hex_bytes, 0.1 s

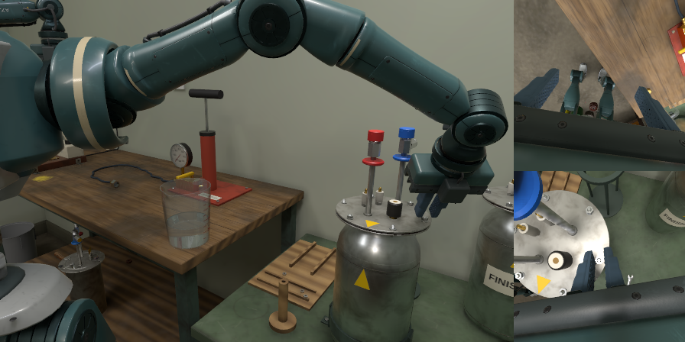R 306 242 561, 5 86 51, 100 -1 -9, 15. L -550 55 980, 0 100 0, 99 0 11, 110. Base. Camera 1231, 0 29 96, 100 0 0

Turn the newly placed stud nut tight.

7C17DB7D6800800800DF48008008008008008000008037FD802
